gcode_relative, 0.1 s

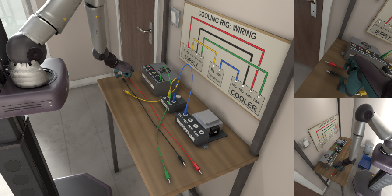R 414 325 41, 1 26 -97, 100 8 4, 12, tips 17 28 106, 17 66 108, 6 43 74, -10 40 66, -21 39 60. Base. Camera 269 -743 660, 20 79 -58, 97 -25 0

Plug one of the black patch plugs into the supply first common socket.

G91 G1 X-1.5 Y0.6 Z-1.2 A0.7 B0.3 C-0.3 S12.6
